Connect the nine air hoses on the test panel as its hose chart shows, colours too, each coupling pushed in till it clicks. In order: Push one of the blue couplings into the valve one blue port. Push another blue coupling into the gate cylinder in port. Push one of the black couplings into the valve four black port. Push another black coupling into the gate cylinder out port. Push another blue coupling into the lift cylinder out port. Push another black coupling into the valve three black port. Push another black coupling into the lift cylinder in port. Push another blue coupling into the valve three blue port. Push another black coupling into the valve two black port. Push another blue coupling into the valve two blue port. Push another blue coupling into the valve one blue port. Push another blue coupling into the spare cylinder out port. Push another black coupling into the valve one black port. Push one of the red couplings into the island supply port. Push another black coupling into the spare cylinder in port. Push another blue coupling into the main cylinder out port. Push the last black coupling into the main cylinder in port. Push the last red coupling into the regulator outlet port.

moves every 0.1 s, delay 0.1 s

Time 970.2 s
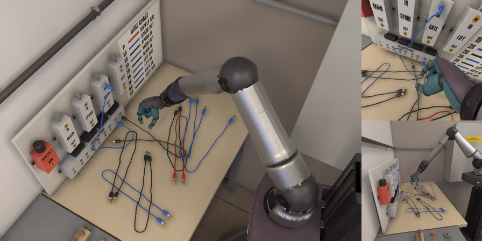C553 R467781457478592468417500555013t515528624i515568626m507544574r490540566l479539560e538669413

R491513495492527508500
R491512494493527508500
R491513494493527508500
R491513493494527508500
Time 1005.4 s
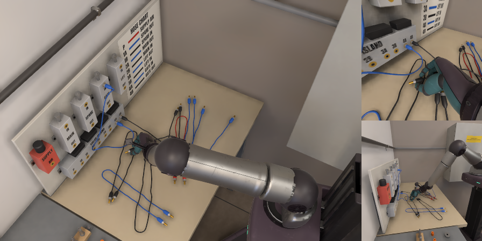C553 R453815450445583508514500599012t515527625i515565626m506544573r490541565l478539558e498700373

R500500501500499497500t500503500l501500501
R499501501499497490500i500499500
R498501501499495483500
R497500500499494478500
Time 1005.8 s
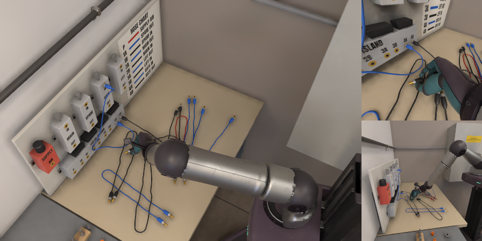C553 R452815450449585507512500599010t516529625i515564626m506544574r490541566l479539559e497701372

R496500500499493476500t499502500
R496500499499493475500t498502500
R496501500498493474500t497502500
R496502500498493474500t496501500
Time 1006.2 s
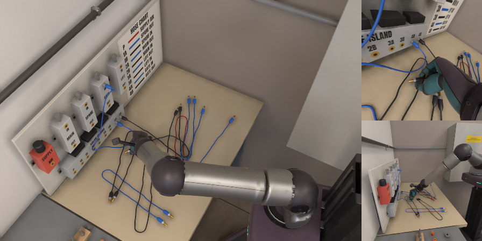C553 R452815450470595503505499600008t517531625i515564626m506544574r490541566l479539559e495706362

R497503500499493476500
R498504500499494479500t495500500
R500504500500496485500
hold
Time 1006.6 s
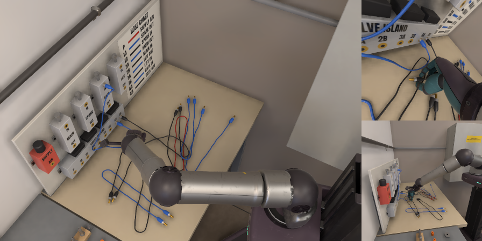C553 R451815450494600500498499600007t515532624i515563626m506544574r490541566l479539559e494713358

R502504500500499495500t497499500
hold
Rt498498500
Ri499499500
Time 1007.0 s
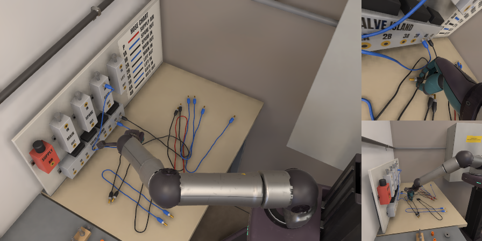C553 R451815450500600501496499600007t514532624i515563626m506544574r490541566l479539559e494716358

Rt498498500
Rt498498500
Rt499498500
Rt499498500i499501500
